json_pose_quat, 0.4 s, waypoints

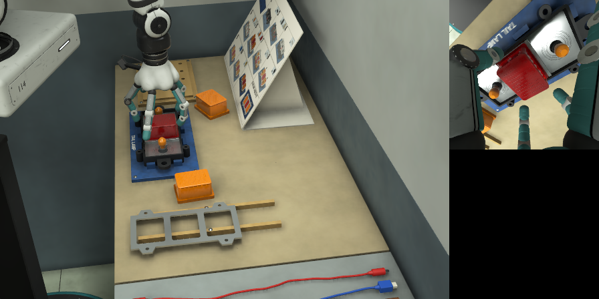R 309 283 84, -2 1 -100, 93 36 -1, 99, tips 0 -57 147, 112 -36 130, 34 47 147, -33 46 147, -112 -36 130. Base. Camera 802 -985 901, -21 80 -57, 97 23 -3
{"arm": {"position": [0.309, 0.283, 0.084], "rotation": [0.008, -0.565, -0.825, 0.001], "gripper": 0.099, "thumb": [0.000, -0.057, 0.147], "index": [0.112, -0.036, 0.130], "middle": [0.034, 0.047, 0.147], "ring": [-0.033, 0.046, 0.147], "little": [-0.112, -0.036, 0.130]}, "base": [0.000, 0.000, 0.000]}

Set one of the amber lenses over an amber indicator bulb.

{"arm": {"position": [0.332, 0.340, 0.105], "rotation": [0.008, -0.684, -0.729, 0.000], "index": [0.114, -0.037, 0.128], "middle": [0.034, 0.047, 0.148], "ring": [-0.034, 0.046, 0.147], "little": [-0.114, -0.037, 0.128]}}
